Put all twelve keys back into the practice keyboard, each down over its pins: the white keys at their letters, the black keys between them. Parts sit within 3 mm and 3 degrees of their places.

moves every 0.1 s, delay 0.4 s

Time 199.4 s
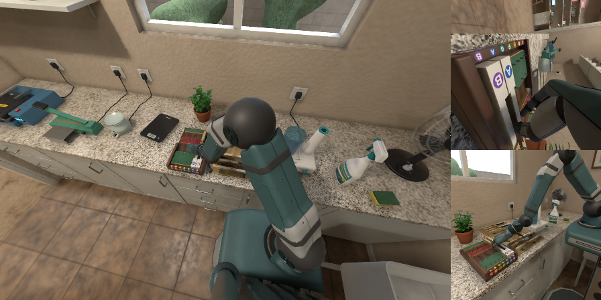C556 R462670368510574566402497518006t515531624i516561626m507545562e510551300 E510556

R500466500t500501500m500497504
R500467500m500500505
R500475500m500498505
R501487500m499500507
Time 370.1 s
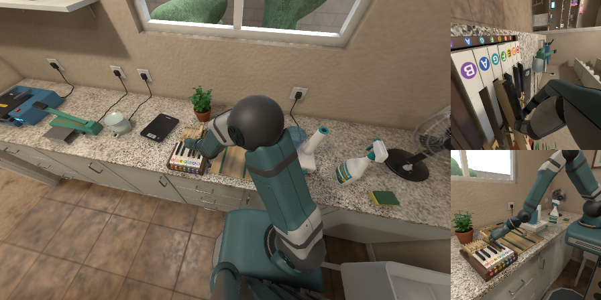C556 R459662372509570571401496516001t516534624i516556625m507545562e512548297 E510556

hold
R500501500
R500504500
R500507500
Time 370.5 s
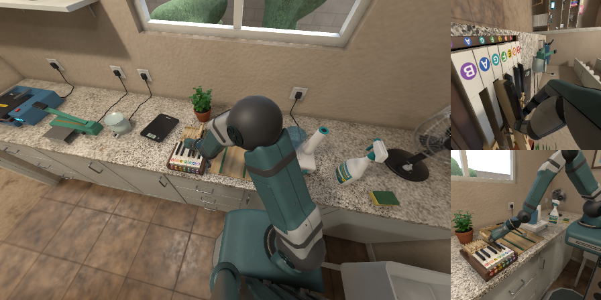C556 R459663372508570571401496516001t516534624i516556625m507545562e512549297 E510556

R500510499
R500511499
R500511500
R501509500
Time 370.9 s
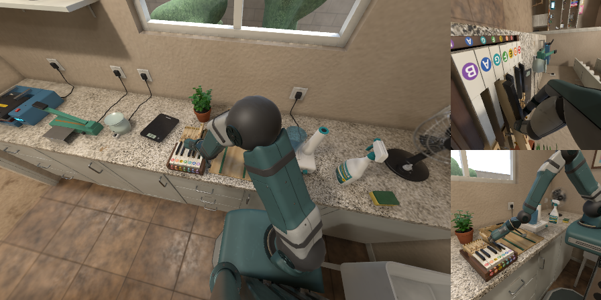C556 R459664372508570571401496516001t516534624i516556625m507545562e512549298 E510556

R501506499t501508498i501493498
R500503499501499500500t500503499i500498499
Rt500499500i500501500
Rt501496500i500503500
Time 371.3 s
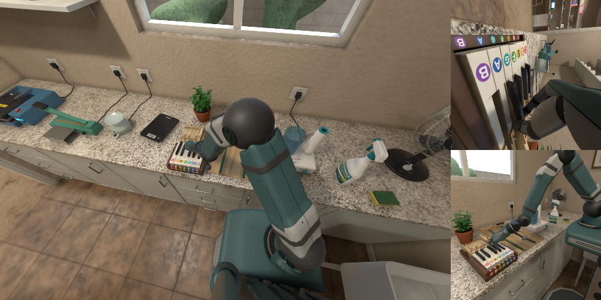C556 R459668372508570571401496516001t515535624i516556626m507545562e510552300 E510556

Rt501496500i500504500
hold
Ri499504500
hold
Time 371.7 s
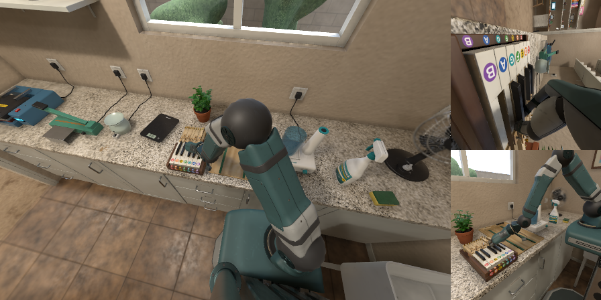C556 R459669372508569572401496515003t515533624i516557626m507545562e509553301 E510556

R500500500t500499500i499505501
R500496500t501498500
R500489500t501497500i499509501m500500502
R500478501t500500501i499509500m500499505
